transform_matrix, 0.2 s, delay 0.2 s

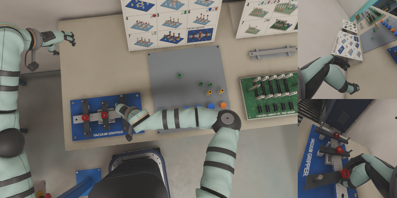R 431 -28 63, -1 0 -100, 73 68 -1, 22, tips 12 23 104, 20 57 105, 6 58 105. L 662 122 296, 0 0 -100, -49 87 0, 50, tips 13 -8 105, 20 -71 106, 5 -71 106. Base. Camera 308 -125 1042, 17 -2 -99, -15 -99 0
right matrix: -0.679 0.734 -0.013 0.431 0.734 0.679 0.000 -0.028 0.009 -0.010 -1.000 0.063; gripper: 0.022; thumb: 0.012 0.023 0.104; index: 0.020 0.057 0.105; middle: 0.006 0.058 0.105
left matrix: -0.872 -0.489 0.003 0.662 -0.489 0.872 0.001 0.122 -0.002 -0.001 -1.000 0.296; gripper: 0.050; thumb: 0.013 -0.008 0.105; index: 0.020 -0.071 0.106; middle: 0.005 -0.071 0.106
base: 0.000 0.000 0.000

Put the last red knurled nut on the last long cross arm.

right matrix: 0.048 0.999 0.000 0.433 0.999 -0.048 -0.001 -0.028 -0.001 0.000 -1.000 0.063; gripper: 0.007; thumb: 0.013 0.037 0.101; index: 0.018 0.052 0.104; middle: 0.005 0.051 0.103
left matrix: -0.872 -0.489 0.003 0.662 -0.489 0.872 0.001 0.123 -0.003 -0.001 -1.000 0.296; index: 0.020 -0.071 0.105
